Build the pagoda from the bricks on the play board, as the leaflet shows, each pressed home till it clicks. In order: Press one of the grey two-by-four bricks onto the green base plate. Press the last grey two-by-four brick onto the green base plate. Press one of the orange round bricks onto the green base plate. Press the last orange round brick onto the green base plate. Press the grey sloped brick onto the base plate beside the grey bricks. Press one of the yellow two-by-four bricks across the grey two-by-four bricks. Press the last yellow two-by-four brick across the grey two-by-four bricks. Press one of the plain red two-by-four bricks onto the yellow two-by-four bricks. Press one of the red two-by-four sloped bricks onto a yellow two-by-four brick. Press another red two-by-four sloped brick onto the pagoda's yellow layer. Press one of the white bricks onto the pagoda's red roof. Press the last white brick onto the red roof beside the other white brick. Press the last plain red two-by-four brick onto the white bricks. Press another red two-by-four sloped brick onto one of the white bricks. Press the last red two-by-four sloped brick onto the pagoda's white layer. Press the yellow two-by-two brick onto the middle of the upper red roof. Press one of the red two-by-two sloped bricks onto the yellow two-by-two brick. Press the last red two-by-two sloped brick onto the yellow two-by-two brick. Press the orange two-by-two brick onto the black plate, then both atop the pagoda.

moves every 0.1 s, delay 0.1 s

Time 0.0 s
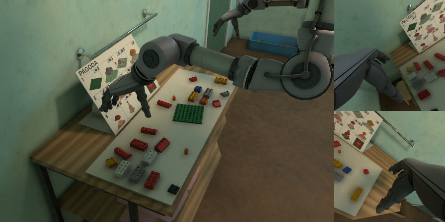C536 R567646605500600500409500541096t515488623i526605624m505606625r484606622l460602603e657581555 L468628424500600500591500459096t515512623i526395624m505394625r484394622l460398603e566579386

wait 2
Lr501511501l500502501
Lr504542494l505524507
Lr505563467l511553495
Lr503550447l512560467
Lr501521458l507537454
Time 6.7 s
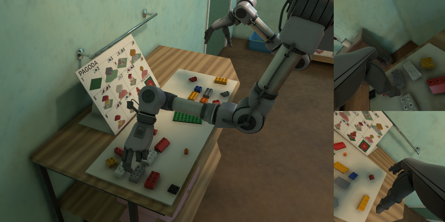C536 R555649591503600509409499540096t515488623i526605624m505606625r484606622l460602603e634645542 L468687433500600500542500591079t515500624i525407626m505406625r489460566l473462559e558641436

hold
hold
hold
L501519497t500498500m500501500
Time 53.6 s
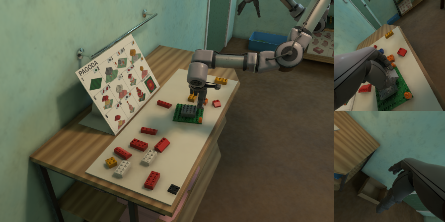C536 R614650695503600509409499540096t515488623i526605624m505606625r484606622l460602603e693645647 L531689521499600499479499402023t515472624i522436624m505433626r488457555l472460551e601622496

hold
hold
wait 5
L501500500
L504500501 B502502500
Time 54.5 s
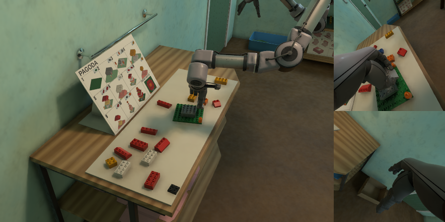C536 R614650695503600509409499540096t515488623i526605624m505606625r484606622l460602603e693645647 L531689521499600499479499402023t515472624i522436624m505433626r488457555l472460551e601622496

L507500502 B505504500
L508500503 B507507500
L510499503 B509508500
L512500504 B510509500
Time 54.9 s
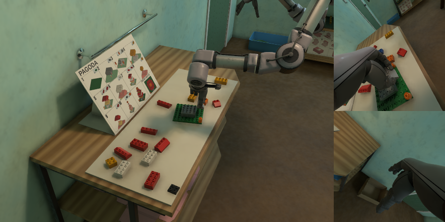C536 R611650695503600509409499540096t515488623i526605624m505606625r484606622l460602603e691645647 L531689521499600499479499402023t515472624i522436624m505433626r488457555l472460551e601622493

L515500505 B511510500
L514500505 B510511500
L514500504 B510511500
L513500503 B510510500
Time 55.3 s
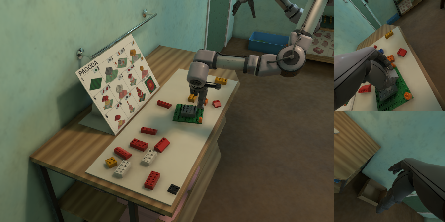C536 R606650692503600509409499540096t515488623i526605624m505606625r484606622l460602603e685645645 L532689521499600499479499402023t515472624i522436624m505433626r488457555l472460551e601622487

L511500504m500521489 B509508500
L509500504 B507506500
L507500503 B504504500
hold
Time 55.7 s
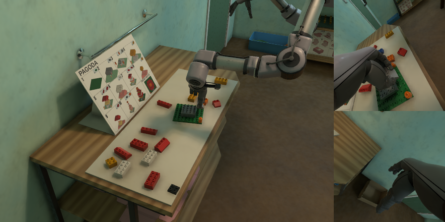C536 R601650691503600509409499540096t515488623i526605624m505606625r484606622l460602603e680645643 L531689521499600499479499402023t515472624i522436624m505433626r488457555l472460551e600622482

hold
hold
hold
hold
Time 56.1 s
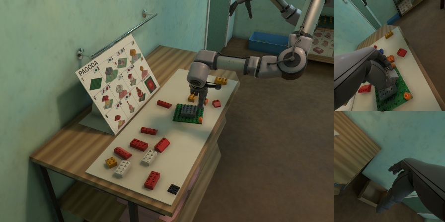C536 R601650691503600509409499540096t515488623i526605624m505606625r484606622l460602603e680645643 L532689521499600499479499402023t515472624i522436624m505433626r488457555l472460551e600621482

L500493500
L500489500501500499500
L498496497503502494500
L496507497505504488500
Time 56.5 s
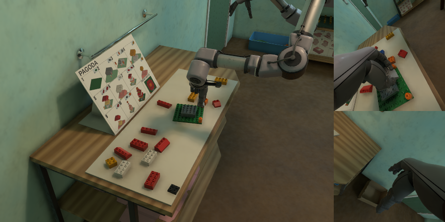C536 R601650691503600509409499540096t515488623i526605624m505606625r484606622l460602603e680645643 L532686521500600500479500402023t515472624i522436624m505433626r488457555l472460551e600620480

L496512499506504488500
L498510500504503491500
L500506499502501495500
hold
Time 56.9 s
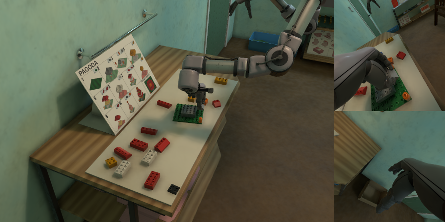C536 R601650691503600509409499540096t515488623i526605624m505606625r484606622l460602603e680645642 L531691520515599507475511404023t515472624i522436624m505433626r488457555l472460551e592623489

L500501500
hold
Li500509497m500522488
hold
hold
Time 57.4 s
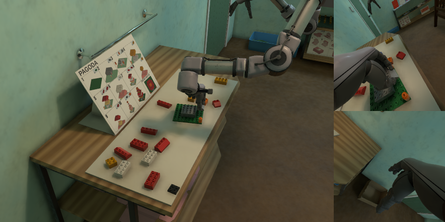C536 R601650691503600509409499540096t515488623i526605624m505606625r484606622l460602603e680645643 L531691520516598507475511404023t515472624i522436624m505433626r488457555l472460551e591623491

L500503501
L500506501500501499500
L500510501
L500512500
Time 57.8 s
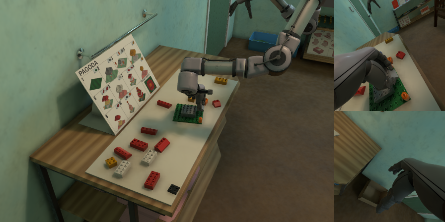C536 R601650691503600509409499540096t515488623i526605624m505606625r484606622l460602603e680645643 L531692520517598507475511404023t515473624i522437624m505433625r488457555l472460551e590624492

L500511500
L498509500499500500500
L497506500
L498504500
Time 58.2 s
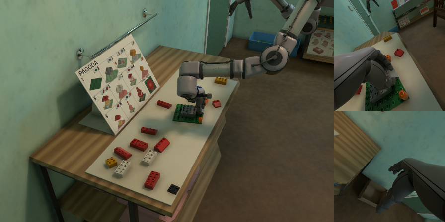C536 R601650691503600509409499540096t515488623i526605624m505606625r484606622l460602603e680645643 L531697520517598507475511404023t515473624i522437624m505433625r488457555l472460551e588625496

L500503500
hold
L500501500
hold
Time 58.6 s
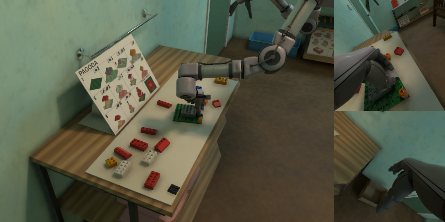C536 R601650691503600509409499540096t515488623i526605624m505606625r484606622l460602603e680645643 L531698520517598506475511404023t515473624i522437624m505433625r488457555l472460551e588625497

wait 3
L500502500500499500500
L500504500
L501505500501499499500
L502507500
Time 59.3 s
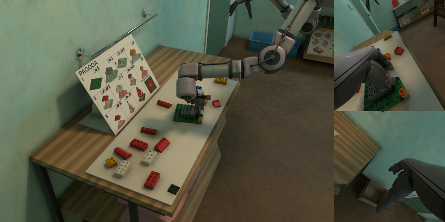C536 R601650691503600509409499540096t515488623i526605624m505606625r484606622l460602603e680645643 L531698520517598507475511404023t515472624i522436624m505433625r488457555l472460551e588625497

L502508500
L502507501
Lt501473491i500509498
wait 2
L502504500t500486496i500504499m500512495
L501503500t500499500i500499500m500500501
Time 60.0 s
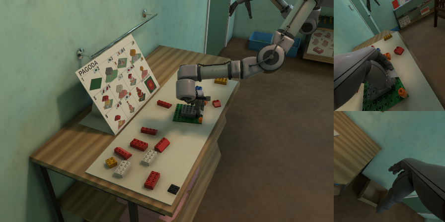C536 R601650691503600509409499540096t515488623i526605624m505606625r484606622l460602603e680645643 L531699520518598508476512404023t515473624i522437624m505433625r488457555l472460551e587625498

L501502500t500501500m500499500
L501500500i500499500
Lt500501500i500498500m500500499
L500499501t500501500m500500499
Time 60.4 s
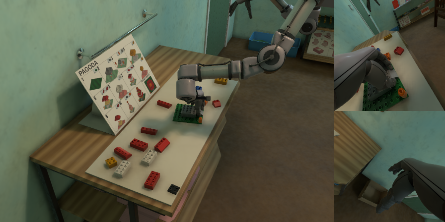C536 R601650691503600509409499540096t515488623i526605624m505606625r484606622l460602603e680645643 L531699520518598508476512404027t515475624i522436624m505431626r488457555l472460551e587625497

L500497500t500505500i501493501m500496500
L500493500t500509500i501489501m500492500r500502504l500501504
L500484500t500511500i501487501m500490500r500501505l501503505
L500476503499497501500t500511500i501487500m500489500r500501505l501502506
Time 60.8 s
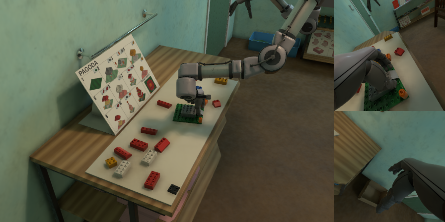C536 R601649691503600509409499540096t515488623i526605624m505606625r484606622l460602603e680645643 L531697520518598508476512404041t515481624i523427625m505425625r488458558l472461553e588625496

L503473513498484502500t500510500i501488500m500490500r500501505l500501505
L507474527498470503500t500510500i501489500m500489500r500501505
L512484535498462503500t500511500i501489500m500489500r500501504l500500502
L512494539498460504500i501493500m500493500
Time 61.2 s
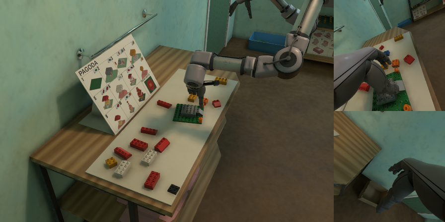C536 R601650691503600509409499540096t515488623i526605624m505606625r484606622l460602603e680645643 L532686527512599508503507400068t515494624i524411625m505411625r489459564l473462559e597622484

L510501540497459504500i500497500r500501501
L509503540497460504500
L509504539496460503500
L508505538495460503500
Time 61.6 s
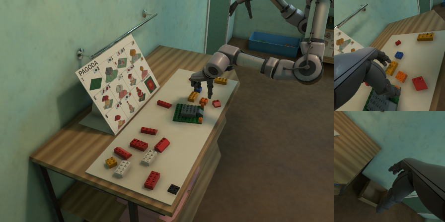C536 R601650691503600509409499540096t515488623i526605624m505606625r484606622l460602603e680645643 L536686543504600507557504418079t515500624i525406625m505406625r489460566l473462559e617629484

L506507535495463502500
L506510531495467501500
L505512524496475500500
L504513516497483500500
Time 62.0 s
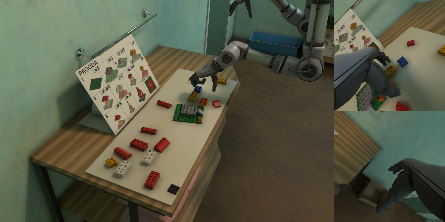C536 R601649691503599509409499540096t515488623i526605624m505606625r484606622l460602603e680645642 L538689557500600502589501455079t515501624i525406625m505406625r489460566l473462559e635643516

L501509508498491500500
hold
hold
L501500500499500500500
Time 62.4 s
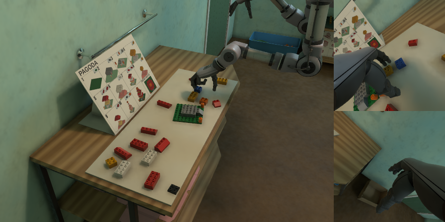C536 R601650691503600509409499540096t515488623i526605624m505606625r484606622l460602603e680645642 L539692560500600500594500465079t515501624i525406625m505406625r489460566l473462559e639644529

hold
hold
B500499500
B498492500
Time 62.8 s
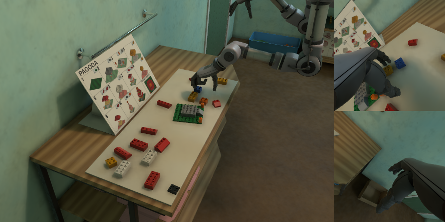C536 R601650691503600509409499540096t515488623i526605624m505606625r484606622l460602603e680645643 L539692560500600499594500465079t515501624i525406625m505406625r489460566l473462559e639644530

B495479500
B491463500
B488451500
L501501502 B486443501
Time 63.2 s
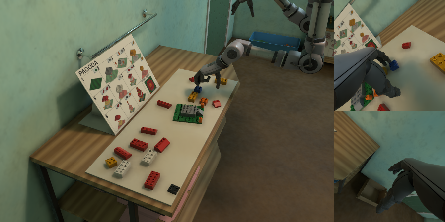C536 R607650699503600509409499540096t515488623i526605624m505606625r484606622l460602603e685645649 L545692567500600499594500465079t515501624i525406625m505406625r489460566l473462559e644644536

L501501501 B486442501
B487446500
B489455500
B492468500
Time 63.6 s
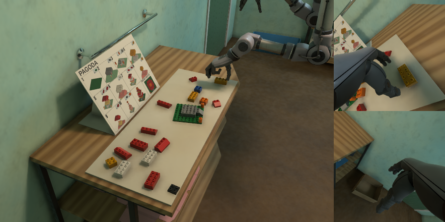C536 R623649718503600509408499540096t515488623i526605624m505606625r484606622l460602603e699645668 L561692587500600500594500465079t515501624i525406625m505406625r489460566l473462559e659644555

B496483500
hold
hold
hold
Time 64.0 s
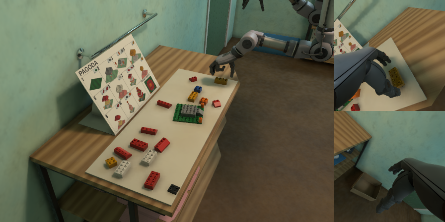C536 R626650723503600509408499540096t515488623i526605624m505606625r484606622l460602603e705645675 L565692592500600499594500465079t515501624i525406625m505406625r489460566l473462559e665644562

hold
hold
hold
L500502500t500497500i500501500
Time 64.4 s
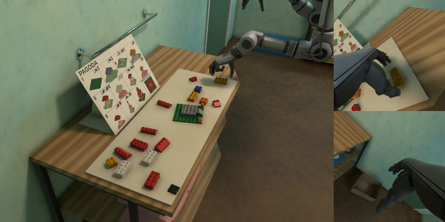C536 R626650723503600509408499540096t515488623i526605624m505606625r484606622l460602603e705645675 L564692592500600499594500465079t515501624i525406625m505406625r489460566l473462559e665644562

L500512501t500494500i500504500m500504500
L500521501t500493500i499505500m500505500
L500520501501500500500t500493500i500505500m500505500
L500513500t500494500i500505500m500505500
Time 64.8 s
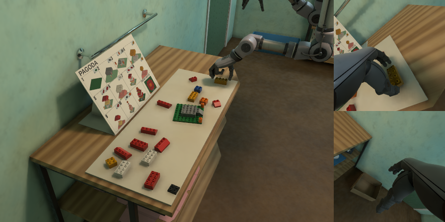C536 R626650723503600509408499540096t515488623i526605624m505606625r484606622l460602603e705645675 L564698592500600499594500465069t515494624i524410625m505410625r489460566l473462559e664644562

Lt500494500i500505500m500505500
Lt500494500i499505500m500505500
Lt500500501i500501500m500501500
Lt501487500i500506500m500505499r500500499l500500499
Lt502474497i499512500m500511498r500500497l500500497
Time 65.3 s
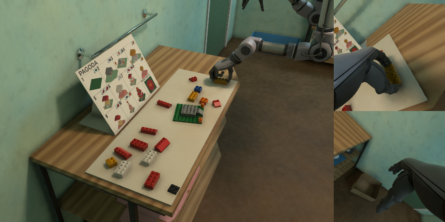C536 R626650723503600509408499540096t515488623i526605624m505606625r484606622l460602603e705645675 L564700592500600500594500465061t515491624i524415625m505414625r489460566l473462559e664644562

Lt503465493i499517499m500516497
L500501500r500500497l500500498
Lt503466492i499518498m500517496r500500497l500500498
L500500500l500500498
L500499500r500500497l500500498
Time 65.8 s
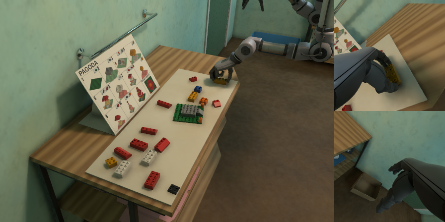C536 R626650723503600509408499540096t515488623i526605624m505606625r484606622l460602603e705645675 L564700592500600500594500465058t515488625i524415626m505415625r489460562l473462556e664644562

L500495500
L498486498r500499497l500499498
L494477493
L483475476500498500500
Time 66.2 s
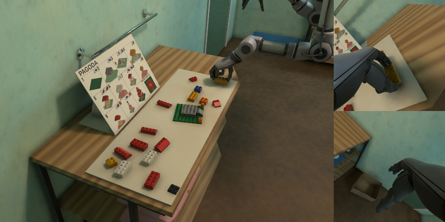C536 R626650723503600509408499540096t515488623i526605624m505606625r484606622l460602603e705645675 L564698592500600500594500465058t515488625i524415626m505415625r489460558l473462554e664644561

L472477460500497500500m500517497r500499499l500499498
L466483450499496500500
L464486448500496500500
L464490449500496500500r500499499l500499500
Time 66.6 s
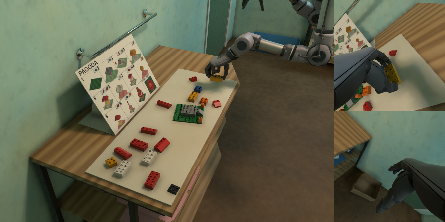C536 R626650723503600509408499540096t515488623i526605624m505606625r484606622l460602603e705645675 L555689578500600500595500469058t515488625i524415626m505415625r488458557l472461551e655642545

L464492448500496500500
L464495448500495500500
L465496449500495500500
L464497449500496500500
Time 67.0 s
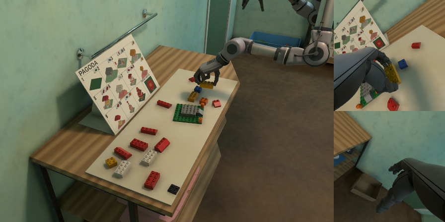C536 R626650723503600509408499540096t515488623i526605624m505606625r484606622l460602603e705645675 L540685556501600500597499475058t515488624i524415626m505415625r488457556l472460551e640633524

L465499449499496501500
L468503454499496501500
L474507462500497500500
L482509474500498500500
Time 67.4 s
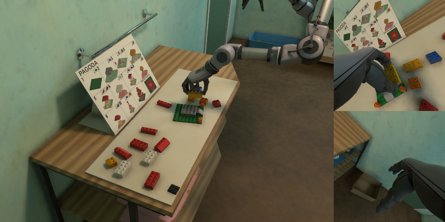C536 R626650723503600509408499540096t515488623i526605624m505606625r484606622l460602603e705645675 L525685535501600500598499480058t515488624i524415626m505415625r488457556l472460551e628624516

L487510482
L494508491499499501500
hold
hold
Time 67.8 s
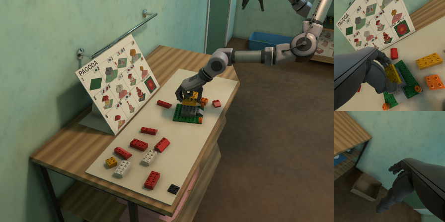C536 R626650723503600509408499540096t515488623i526605624m505606625r484606622l460602603e705645675 L520688527501600500598499482058t515488624i524415626m505415625r488457556l472460551e623623518

hold
hold
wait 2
L500503500501499499500
L500506500
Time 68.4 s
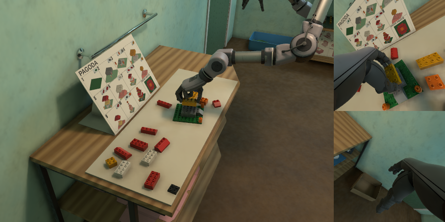C536 R626650723503600509408499540096t515488623i526605624m505606625r484606622l460602603e705645675 L520689527500600500598500482058t515488624i524415626m505415625r488457556l472460551e623624518

L500507500
L500507500
L500506500
L500504500
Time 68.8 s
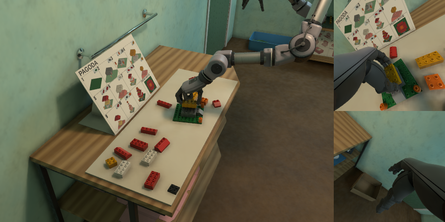C536 R626650723503600509408499540096t515488623i526605624m505606625r484606622l460602603e705645675 L520691527501600501599499483058t515488624i524415626m505415625r488457556l472460551e622624520

L500503500
L501503500
hold
hold
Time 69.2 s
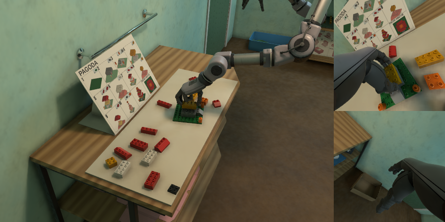C536 R626650723503600509408499540096t515488623i526605624m505606625r484606622l460602603e705645675 L520693527501600501599499483058t515488624i524415626m505415625r488457556l472460551e622625521

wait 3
L502504500
L503507500501499499500
L504511500
L506514500
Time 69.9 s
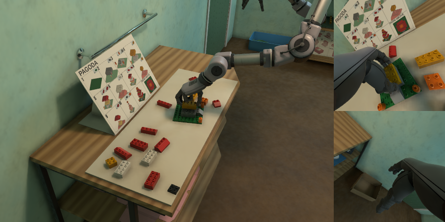C536 R626650723503600509408499540096t515488623i526605624m505606625r484606622l460602603e705645675 L520693527501600502599500484058t514488624i524416625m505415625r488457556l472460551e622625521

L507515500
L508517500500500498500
hold
hold
hold
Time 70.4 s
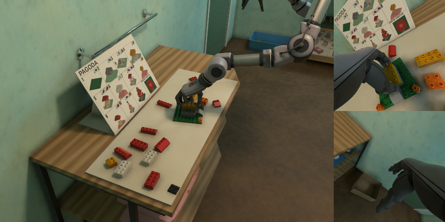C536 R626650723503600509408499540096t515488623i526605624m505606625r484606622l460602603e705645675 L520694527500600502599500484057t515488624i524416625m505416625r488457556l472460551e622625521

L506510500t501482498i499509500m500508499
L504507500t500501500i500501500m500501500
L503504500500500499500i500499500m500500501
L501501500500500500500t500501500m500500501
L500498500m500501500
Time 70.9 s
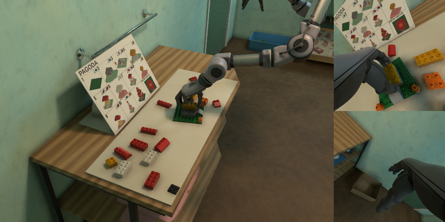C536 R626650723503600509408499540096t515488623i526605624m505606625r484606622l460602603e705645675 L520695527501600502599499484062t514490624i524414625m505414625r488457556l472460551e622626521

L499497499t500501500i500499500m500500499
L499495500t500505500i500496500m500496499
L499491500t501510500i501492500m500491500r500502505l500501504
L500483502500497500500t501510500i501491500m500490500r500501505
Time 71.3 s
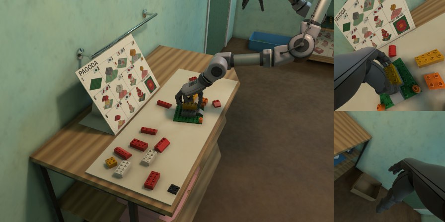C536 R626649723503600509408499540096t515488623i526605624m505606625r484606622l460602603e705645675 L520693527501600502599499484067t514494624i524411625m505411625r488458556l472460551e622625521

L501475506500492500500t501506500i500495500m500495500r500500506l500501505
L503475517500478500500t500501500i500499500m500499500r500501505l500501504
L505479527499464500500i500502500m500502500r500501505l500501504
L507488534499456500500r500501503
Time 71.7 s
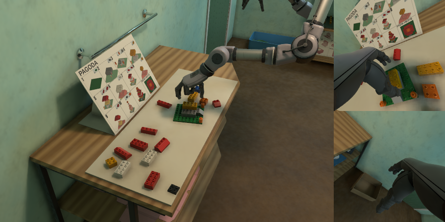C536 R626650723503600509408499540096t515488623i526605624m505606625r484606622l460602603e705645675 L521684531501600501600499505082t515501624i525405625m505404625r489459564l473462557e625625519

L507496534499455500500l500501501
L506506533499455500500
L506513533499455499500
L506519532499460499500
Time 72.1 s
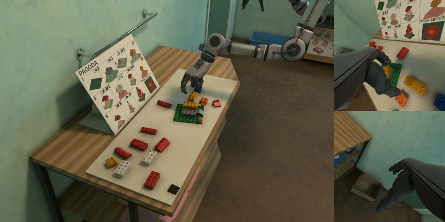C536 R626650723503600509408499540096t515488623i526605624m505606625r484606622l460602603e705645675 L523683544500600501576500565080t515501624i525406625m505406625r489460566l473463559e624636541

L505522527499466499500
L504523518499477499500
L503520511499486499500
L502514505
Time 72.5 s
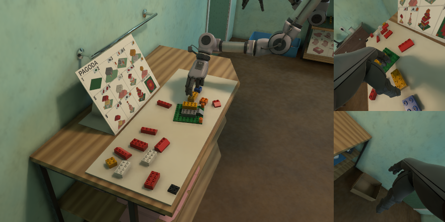C536 R626649723503600509408499540096t515488623i526605624m505606625r484606622l460602603e705645675 L525692554500600500542500591080t515501624i525406625m505406625r489460566l473463559e617637562

hold
L500501500500500500500
hold
hold
hold
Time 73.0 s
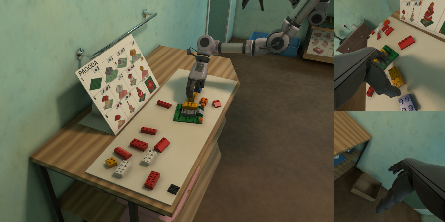C536 R626650723503600509408499540096t515488623i526605624m505606625r484606622l460602603e705645675 L525694555500600500539500592080t515501624i525406625m505406625r489460566l473463559e616636565

hold
L499509500t500496500i500504500m500504500
L499516500t500494500i500505500m500505500
L500516501i500505500m500505500
L500510501t500495500i500505500m500505500
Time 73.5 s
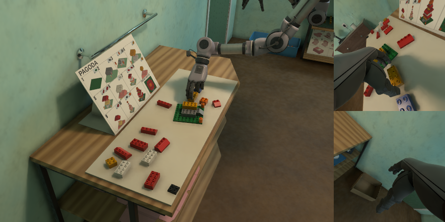C536 R626650723503600509408499540096t515488623i526605624m505606625r484606622l460602603e705645675 L525697554501600500539500592073t515497624i524410625m505409625r489460566l473463559e615636566

L500505500t500495500i499505500m500505500
Lt500495500i500505500m500505500
Lt500495500i500505500m500505500
Lt500500501i500501500m500501500
